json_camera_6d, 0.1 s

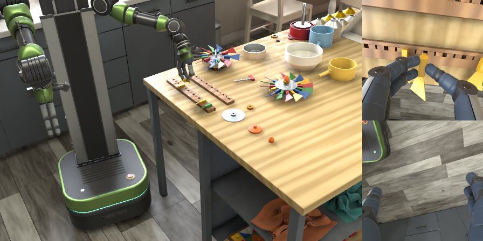R -435 -2 1401, 6 82 57, 35 52 -78, 126, tips 0 -75 146, 12 74 147, -12 74 147. L 25 -198 1927, 4 81 59, 55 47 -69, 8, tips 0 12 145, 12 -12 146, -12 -14 146. Base. Camera 1810, -6 -82 -56
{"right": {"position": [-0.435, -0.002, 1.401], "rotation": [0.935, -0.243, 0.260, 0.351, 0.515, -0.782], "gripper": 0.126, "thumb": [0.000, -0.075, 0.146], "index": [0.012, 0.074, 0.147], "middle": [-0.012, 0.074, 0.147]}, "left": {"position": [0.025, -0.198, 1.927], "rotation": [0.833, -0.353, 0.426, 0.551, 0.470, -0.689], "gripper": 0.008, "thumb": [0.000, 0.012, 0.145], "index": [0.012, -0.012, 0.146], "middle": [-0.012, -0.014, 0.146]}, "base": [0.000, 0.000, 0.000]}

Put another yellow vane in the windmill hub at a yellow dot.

{"right": {"position": [-0.435, -0.002, 1.401], "rotation": [0.935, -0.242, 0.260, 0.351, 0.515, -0.782], "gripper": 0.126, "thumb": [0.000, -0.075, 0.146], "index": [0.012, 0.074, 0.147], "middle": [-0.012, 0.074, 0.147]}, "left": {"position": [0.043, -0.244, 1.940], "rotation": [0.798, -0.382, 0.466, 0.602, 0.455, -0.656], "gripper": 0.000, "thumb": [0.000, 0.003, 0.141], "index": [0.012, -0.005, 0.144], "middle": [-0.012, -0.008, 0.144]}, "base": [0.000, 0.000, 0.000]}
